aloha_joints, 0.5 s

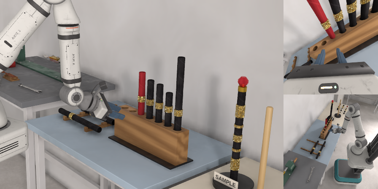R joints 50 33 145 -27 -62 24, 433 -311 143, 82 -36 -45, -54 -77 -35, 37. Torso joints 488. Camera -929 -1235 720, 82 50 -29, 53 -85 3
[0.878, 0.576, 2.534, -0.466, -1.075, 0.418, 0.34, 0.488]

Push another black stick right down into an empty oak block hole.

[0.666, 0.459, 2.528, -0.294, -0.666, 0.712, 0.34, 0.488]
